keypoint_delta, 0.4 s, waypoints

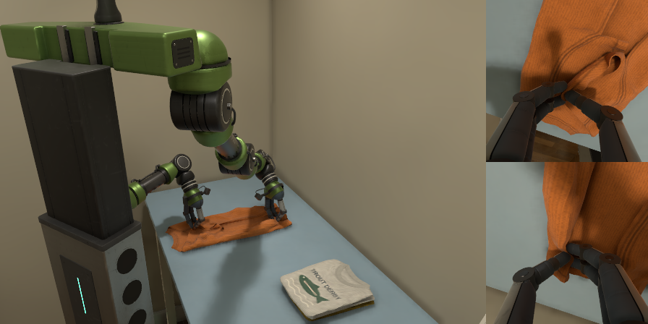R 106 864 1442, 10 99 -14, -61 17 77, 0, tips 0 -3 141, 12 8 145, -12 8 145. L -210 857 1404, 0 100 0, 68 0 -73, 0, tips 0 5 141, 12 -8 145, -12 -8 145. Base. Camera 1693, -1 39 92, 100 3 0

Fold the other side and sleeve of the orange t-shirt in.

R502499497503502497476503531t500483505i500511502m500511502 L499501502515500481484500515t500516505i500489502m500488502 B500500500
